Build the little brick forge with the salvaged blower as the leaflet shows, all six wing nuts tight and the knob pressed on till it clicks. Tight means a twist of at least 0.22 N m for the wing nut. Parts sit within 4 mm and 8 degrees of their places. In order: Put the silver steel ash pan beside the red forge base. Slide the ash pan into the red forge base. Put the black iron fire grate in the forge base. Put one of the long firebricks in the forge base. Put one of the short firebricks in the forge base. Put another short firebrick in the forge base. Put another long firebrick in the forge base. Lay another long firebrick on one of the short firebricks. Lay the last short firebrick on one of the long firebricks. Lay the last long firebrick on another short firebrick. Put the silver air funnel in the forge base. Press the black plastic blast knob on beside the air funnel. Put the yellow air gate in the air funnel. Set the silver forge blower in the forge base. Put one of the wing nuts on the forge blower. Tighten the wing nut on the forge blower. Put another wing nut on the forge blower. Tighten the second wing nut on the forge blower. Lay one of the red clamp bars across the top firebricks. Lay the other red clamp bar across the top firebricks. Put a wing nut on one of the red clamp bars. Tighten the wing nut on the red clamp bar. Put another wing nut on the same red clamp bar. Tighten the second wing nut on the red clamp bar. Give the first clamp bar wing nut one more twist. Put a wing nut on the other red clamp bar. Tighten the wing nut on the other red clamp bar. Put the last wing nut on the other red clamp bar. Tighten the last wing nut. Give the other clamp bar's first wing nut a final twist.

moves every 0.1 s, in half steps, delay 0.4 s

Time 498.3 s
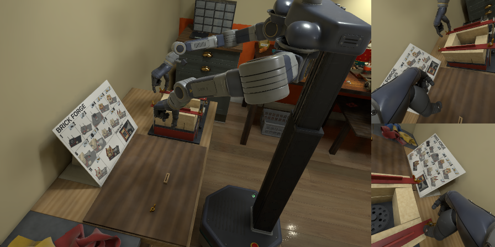C536 R478661543500600496416498446030t517516624i515577626m506543574r490540566l478539560e571600588 L494644447500600500561500421028t514483624i515423625m506457574r490460566l479461559e546554368

R504462502t499500500e497478508
R502476502t499497501
Rt499496501
hold
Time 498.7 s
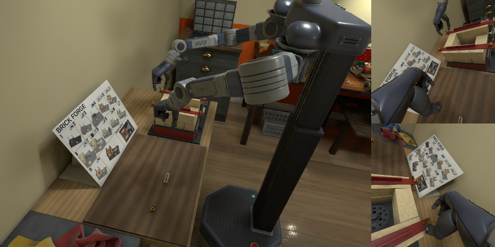C536 R479657544500600495416498446024t517521624i515577626m506543574r490540566l478539560e572599589 L494644447500600500561500421028t514483624i515423625m506457574r490460566l479461559e546554368

hold
R502478500 L498518476500494500500t501495500i500506500
R502456500 L495540448500490500500t501489500i500512500
R502440500 L491552432500488500500t500489500i500512500e527540478
R504436498 L489558425500486500500t500491500i500505500e527544480
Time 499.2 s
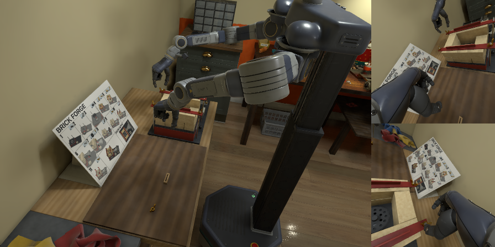C536 R479653544500600495416498446027t516518625i515577626m506543574r490540566l478539560e572596590 L494644447500600500561500421028t514483624i515423625m506457574r490460566l479461559e546554368

R502442500 L489560425500486500500t500498500i500504500e531552480
R502456500 L489560425500486502500t500498500e535558482
R502476500 L489560425500486500500t501497499i501506499
L487560425500486500500t502484495i503518494m500500498r500499498l500500498
